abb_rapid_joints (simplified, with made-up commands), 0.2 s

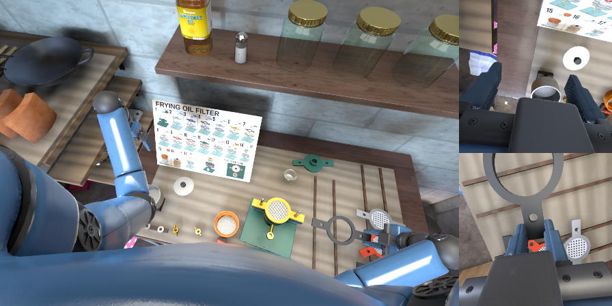R joints 58 -6 112 20 -111 -138, 294 -424 964, 22 26 -94, 98 -9 20, 27. L joints 31 16 99 0 -115 -31, 457 445 1030, 0 0 -100, 0 -100 0, 94. Torso joints 825. Base. Camera 95 12 1734, 48 10 -87, 19 -98 0
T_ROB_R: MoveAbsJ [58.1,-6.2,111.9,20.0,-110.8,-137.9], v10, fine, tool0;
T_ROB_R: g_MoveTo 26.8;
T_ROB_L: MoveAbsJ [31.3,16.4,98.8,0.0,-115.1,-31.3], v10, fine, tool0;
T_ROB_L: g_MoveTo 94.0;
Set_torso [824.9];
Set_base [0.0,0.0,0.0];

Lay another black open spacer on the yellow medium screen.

T_ROB_R: MoveAbsJ [52.3,-6.6,118.1,23.4,-112.1,-127.5], v300, fine, tool0;
T_ROB_R: g_MoveTo 0.7;
T_ROB_L: MoveAbsJ [31.4,16.4,98.7,0.0,-115.1,-31.4], v10, fine, tool0;
